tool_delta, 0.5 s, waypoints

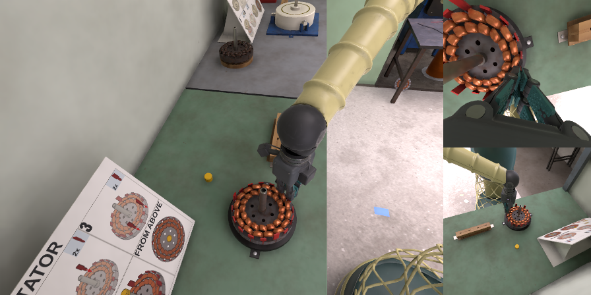R 119 564 317, 1 100 1, 75 -1 66, 2. Camera 640, -7 76 64, 100 9 0

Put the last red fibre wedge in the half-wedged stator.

R500500502500500500518
